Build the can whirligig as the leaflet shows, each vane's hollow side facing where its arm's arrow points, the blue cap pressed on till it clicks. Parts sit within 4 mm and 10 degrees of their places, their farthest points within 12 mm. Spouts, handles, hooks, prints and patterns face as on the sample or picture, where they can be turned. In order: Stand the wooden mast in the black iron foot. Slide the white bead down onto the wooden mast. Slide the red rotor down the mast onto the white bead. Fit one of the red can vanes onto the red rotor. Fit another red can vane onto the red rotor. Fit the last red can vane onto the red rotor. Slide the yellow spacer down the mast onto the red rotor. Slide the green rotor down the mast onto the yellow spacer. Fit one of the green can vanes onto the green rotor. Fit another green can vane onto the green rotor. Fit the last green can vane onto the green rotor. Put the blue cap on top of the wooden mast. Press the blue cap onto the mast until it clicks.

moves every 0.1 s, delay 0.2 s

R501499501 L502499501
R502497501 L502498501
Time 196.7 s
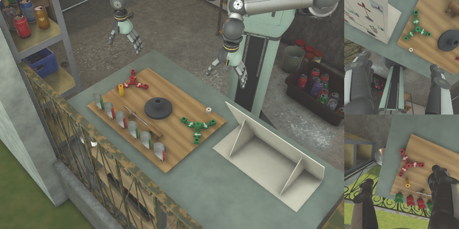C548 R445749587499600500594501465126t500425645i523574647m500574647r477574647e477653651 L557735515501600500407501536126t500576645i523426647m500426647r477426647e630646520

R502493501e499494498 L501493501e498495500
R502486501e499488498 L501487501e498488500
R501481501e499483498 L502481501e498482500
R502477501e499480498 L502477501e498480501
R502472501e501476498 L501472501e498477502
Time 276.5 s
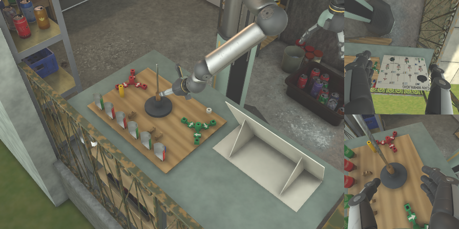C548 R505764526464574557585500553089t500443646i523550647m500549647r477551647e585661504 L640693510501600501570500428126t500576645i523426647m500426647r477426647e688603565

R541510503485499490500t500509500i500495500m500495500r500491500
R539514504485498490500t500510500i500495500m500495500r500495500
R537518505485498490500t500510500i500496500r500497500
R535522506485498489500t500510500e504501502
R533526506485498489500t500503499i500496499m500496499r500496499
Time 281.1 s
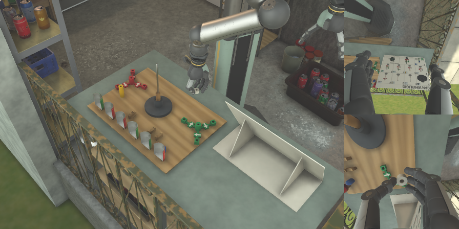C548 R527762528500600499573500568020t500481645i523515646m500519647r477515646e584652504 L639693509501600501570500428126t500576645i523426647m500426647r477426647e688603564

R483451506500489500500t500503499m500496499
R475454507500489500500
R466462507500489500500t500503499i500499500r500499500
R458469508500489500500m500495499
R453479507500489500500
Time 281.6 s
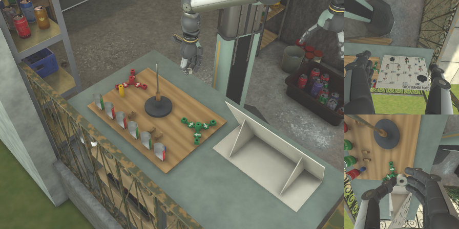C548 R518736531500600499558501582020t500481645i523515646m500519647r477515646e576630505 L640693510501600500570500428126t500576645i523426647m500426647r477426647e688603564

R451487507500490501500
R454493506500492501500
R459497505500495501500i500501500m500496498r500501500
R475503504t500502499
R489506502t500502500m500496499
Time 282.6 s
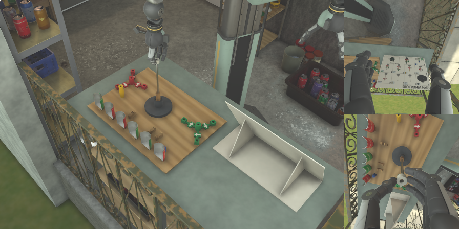C548 R485728535500600500540501592020t500481645i523515646m500518647r477515646e545627504 L640693510501600500570500428126t500576645i523426647m500426647r477426647e688603565

Rt500502499i500501500r500501500
Rt500501500
Rm500497499
hold
hold
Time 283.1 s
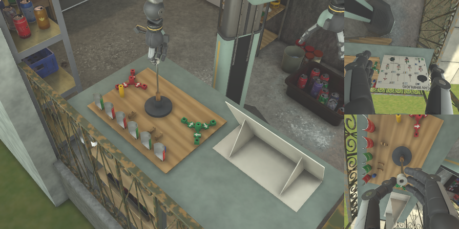C548 R485728535500600499540501592020t500481645i523515646m500519647r477515646e545627504 L640693510501600500570500428126t500576645i523426647m500426647r477426647e688603565

R501500502502500500500
R501502502503500499500
R501503501503500499500
R501504502
R500505502
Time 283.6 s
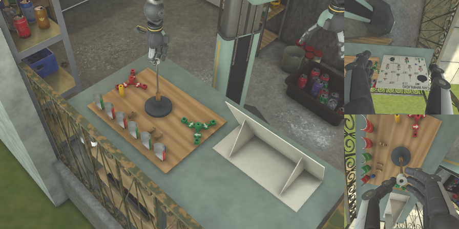C548 R485728535500600502540498592021t500480645i523515646m500518647r477515646e545627504 L640693510501600500570500428126t500576645i523426647m500426647r477426647e688603565

R500506502
R501508502
R501510502500500499500
R500512501498500495500
R499514502495500490500e463498508
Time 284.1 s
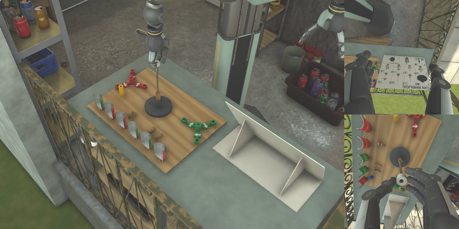C548 R485732535501600503540497592021t500480645i523515646m500518647r477515646e545630503 L640693510501600500570500428126t500576645i523426647m500426647r477426647e688603565

R497514503494500487500e450492516
R497514503493500485500e444489523
R497514503493501484500e442492528
R498514503493501484500e443497532
R498513502493501484500e446502535
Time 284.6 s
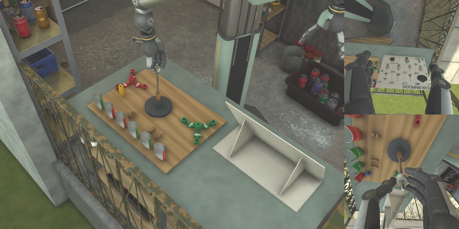C548 R485740535520598496539496592021t500480645i523515646m500518647r477515646e524628510 L639693510501600500570500428126t500576645i523426647m500426647r477426647e688602565

R499515502493501484500e449508537
R499519502494500488500e460516530
R499522502495500491500
R500525501
R501528501
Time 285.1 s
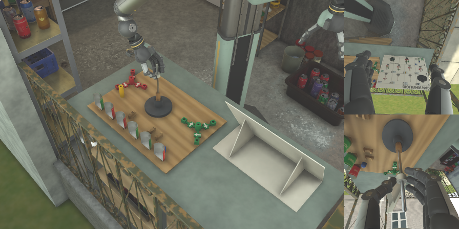C548 R484748535545588484540496592021t500480645i523515646m500518647r477515646e496631528 L640693510501600500570500428126t500576645i523426647m500426647r477426647e689603565

R501529501
R500528502
R499526502
R500522501
R500516501
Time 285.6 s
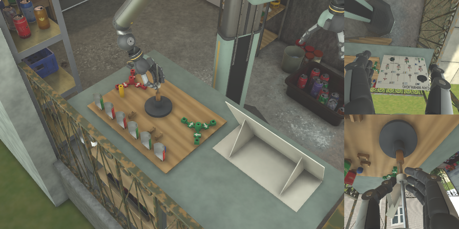C548 R484763535551584482539496592021t500480645i523515646m500519647r477515646e487641535 L640693510501600500570500428126t500576645i523426647m500426647r477426647e689603565

R500509501
R501504501
hold
hold
hold
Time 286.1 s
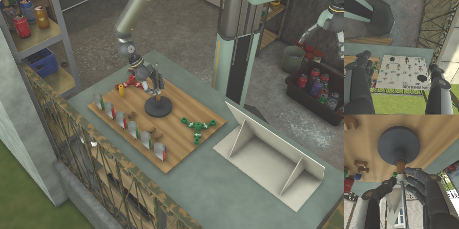C548 R484773535550584482539497592021t500480645i523515646m500519647r477515646e484646538 L640693510501600500570500428126t500576645i523426647m500426647r477426647e689603565

R500499502m500498499
R500500502t500499500m500499500
Ri500501500m500501500r500501500
Rt500499500m500501500
R501498501t500499500i500502500m500502500r500502500
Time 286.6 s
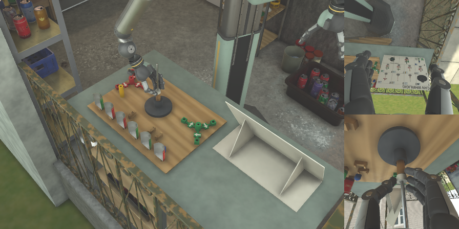C548 R484773535550585482539497592021t500480645i523515646m500519647r477515646e484646539 L640693510501600500570500428126t500576645i523426647m500426647r477426647e688603564

R500497502t500498500i500502500r500502500
R495495504t500495500i500506500m500505500r500506500
R490493506t500492499i500509500m500507499r500509500
R485491509t500490499i500512500m500509499r500512500
R480489511t500489500i500512501m500510500r500512501
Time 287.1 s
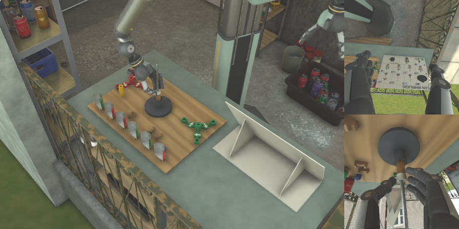C548 R483772536550585482539497592027t500478645i523518646m500522647r477518646e484646539 L640693510501600501570500428126t500576645i523426647m500426647r477426647e688603564

R478488511500499500500t500489500i500512500m500511500r500512500
R478489512501498501500
R479491515501494505500i500505500m500504500r500505500
R480492519502489508500t500497500
R480494523502486509500
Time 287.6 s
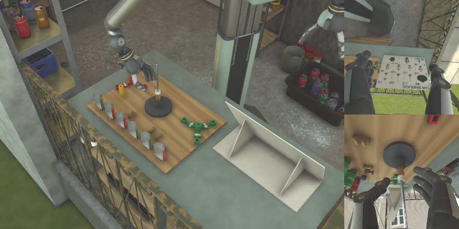C548 R472767541550585483538496592054t500464645i523535646m500536647r477535646e482647541 L640693510501600500570500428126t500576645i523426647m500426647r477426647e688603565

R482497526502485510500
R483500528501485511500
R484503529501485511500
R486505529500485511500
R487507529499485511500
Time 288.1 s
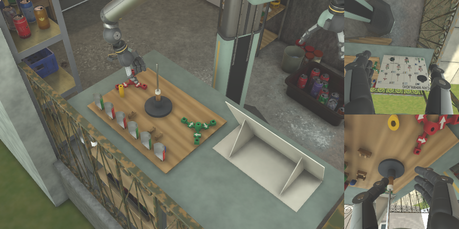C548 R462765552538592496517497598058t500461645i523537647m500537647r477537647e485645537 L640693510501600501570500428126t500576645i523426647m500426647r477426647e689603565

R489511528499485510500
R490514528499485510500
R491518526498486511500
R492520523497486511500
R494522519497486510500
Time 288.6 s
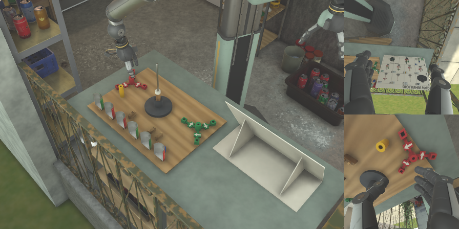C548 R453771569517598504486499599058t500461645i523537647m500537647r477537647e486648536 L640693510501600500570500428126t500576645i523426647m500426647r477426647e689603564

R497523514497488508500
R499519508498492506500
R500514503499496503500
R501507501499498501500
hold
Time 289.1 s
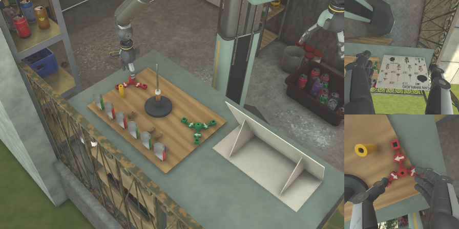C548 R450783577500600501464500593058t500461645i523537647m500537647r477537647e482653542 L640693510501600500570500428126t500576645i523426647m500426647r477426647e688603564

hold
R500499501
hold
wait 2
R501504502t500504500i500497500m500496500r500496500
R501509502500501500500t500507500i500493500m500493500r500493500
